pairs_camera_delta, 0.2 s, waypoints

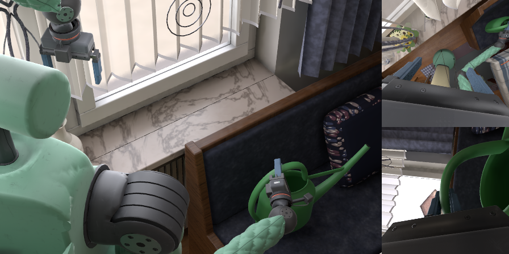R 289 125 1953, 4 -77 63, 32 61 73, 19. L -282 -127 1435, -1 67 74, 98 15 -13, 110. Camera 1851, -2 -71 -71

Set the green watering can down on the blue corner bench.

R: position x=+1 y=+16 z=+17 rotation rx=-0.1 ry=+1.3 rz=-0.1 grip=-19 | L: position x=+0 y=+0 z=+0
